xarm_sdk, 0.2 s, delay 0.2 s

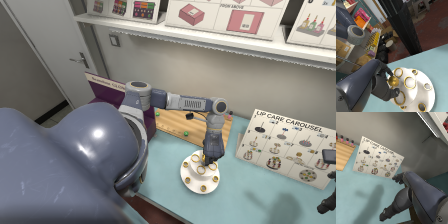R 479 -115 376, 0 0 -100, 100 0 0, 96, tips 15 -12 123, 21 106 124, 4 106 125, -13 107 122, -28 104 102. L 399 188 198, 0 1 -100, 70 72 0, 24, tips 15 -19 125, 15 -74 125, 7 -43 73, -10 -40 62, -22 -39 56. Base. Head 51 46. Camera 86 64 788, 44 54 -72, 77 -63 0
right.set_servo_cartesian([479.4, -115.4, 376.4, -179.9, 0.1, 90.0])
right.set_gripper_position(850)
right.move_thumb(15.0, -12.0, 123.1)
right.move_index(21.1, 105.6, 124.2)
right.move_middle(4.0, 106.3, 125.3)
right.move_ring(-12.5, 106.7, 121.6)
right.move_little(-28.1, 104.4, 102.2)
left.set_servo_cartesian([398.6, 188.4, 197.9, 179.8, -0.3, 135.9])
left.set_gripper_position(216)
left.move_thumb(15.0, -19.1, 124.6)
left.move_index(15.1, -73.8, 125.3)
left.move_middle(6.5, -43.3, 72.9)
left.move_ring(-9.9, -40.2, 62.3)
left.move_little(-21.7, -39.3, 55.8)
base.move(0.0, 0.0, 0.0)
head.move(50.6, 45.6)

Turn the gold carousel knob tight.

right.set_servo_cartesian([479.4, -115.7, 376.5, -179.9, 0.1, 90.0])
left.set_servo_cartesian([397.9, 187.9, 198.3, 179.8, -0.2, 181.0])
left.set_gripper_position(219)
left.move_thumb(15.1, -19.2, 124.6)
left.move_index(15.1, -73.5, 125.3)
left.move_middle(6.5, -43.5, 73.3)
left.move_ring(-9.9, -40.2, 65.6)
left.move_little(-20.9, -39.2, 58.6)
